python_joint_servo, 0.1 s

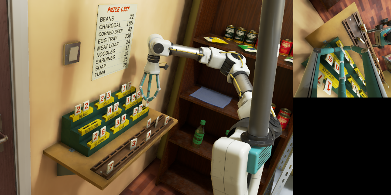R joints 128 45 -105 94 109 -95 -83, 662 -270 114, -5 -1 -100, -63 77 3, 2, tips 0 -8 198, 9 4 199, -5 1 198. Torso joints 179. Base. Camera -80 733 711, 54 -72 -43, -74 -65 17
arm.servo_j([2.242, 0.794, -1.831, 1.638, 1.903, -1.649, -1.445])
arm.gripper.move(0.002)
arm.move_thumb(0.000, -0.008, 0.198)
arm.move_index(0.009, 0.004, 0.199)
arm.move_middle(-0.005, 0.001, 0.198)
torso.move(0.179)
base.move(0.000, 0.000, 0.000)

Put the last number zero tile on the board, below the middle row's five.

arm.servo_j([2.220, 0.770, -1.825, 1.611, 1.893, -1.638, -1.477])
arm.gripper.move(0.003)
arm.move_thumb(0.000, 0.002, 0.194)
arm.move_index(-0.009, -0.006, 0.191)
arm.move_middle(0.010, -0.006, 0.191)
